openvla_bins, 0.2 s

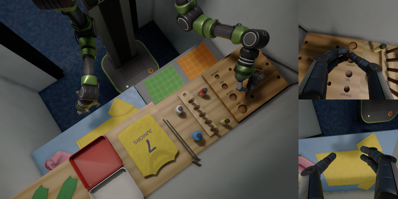R -347 49 1188, 0 18 98, 82 -56 10, 60, tips 0 -39 145, 12 38 146, -12 38 146. L 443 -51 906, 44 59 68, -77 64 -5, 5, tips 0 9 144, 12 -12 145, -12 -13 146. Base. Camera 1376, 0 -19 -98

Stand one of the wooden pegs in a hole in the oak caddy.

128 128 128 128 128 128 121 128 128 128 128 128 128 128 128 128 151 132 134 128 128 128 0 128 128 129 128 128 128 128 129 128 128 128 128
